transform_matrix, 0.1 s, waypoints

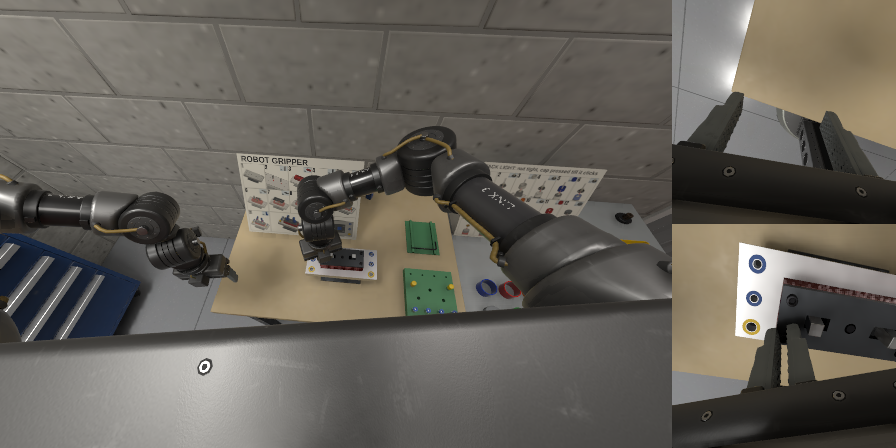R 394 21 116, 1 0 -100, 26 -97 0, 8. L 336 317 150, 0 0 -100, 0 -100 0, 76. Base. Camera 118 -4 793, 51 -3 -86, -6 -100 0
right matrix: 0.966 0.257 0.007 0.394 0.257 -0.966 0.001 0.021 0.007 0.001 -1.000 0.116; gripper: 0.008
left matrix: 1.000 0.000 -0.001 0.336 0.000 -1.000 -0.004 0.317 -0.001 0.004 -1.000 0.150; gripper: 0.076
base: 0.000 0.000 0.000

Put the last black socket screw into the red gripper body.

right matrix: 0.968 -0.252 -0.001 0.393 -0.252 -0.968 0.000 0.021 -0.001 0.001 -1.000 0.114; gripper: 0.000
left matrix: 1.000 0.000 -0.001 0.336 0.000 -1.000 -0.004 0.317 -0.001 0.004 -1.000 0.151
base: -0.001 0.000 0.000
